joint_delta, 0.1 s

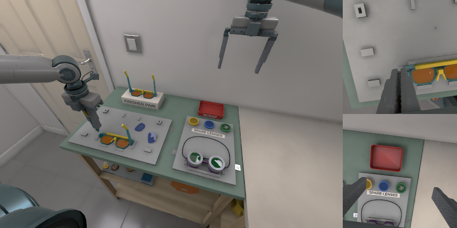R joints 114 10 -101 57 -67 97 -134, 723 -65 266, 0 0 -100, 0 -100 0, 128. L joints -32 106 24 124 96 -75 43, 436 460 55, 0 0 -100, 3 -100 0, 5. Torso joints 663. Base. Camera 134 27 521, 69 21 -69, 30 -96 0

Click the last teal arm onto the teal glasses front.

L501501499522494503523495 B500500500
